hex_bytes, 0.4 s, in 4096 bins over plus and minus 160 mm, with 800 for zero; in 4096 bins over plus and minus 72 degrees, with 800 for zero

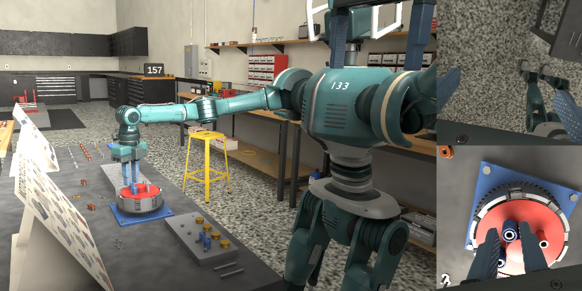R -276 371 1050, 0 100 -1, 53 1 85, 24. L 206 -6 477, 0 100 0, -46 0 89, 110. Base. Camera 1355, 0 23 97, 100 -1 0

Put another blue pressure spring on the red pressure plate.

6A47A26DD7FE7FF70DC7C800800800800800800000800800800
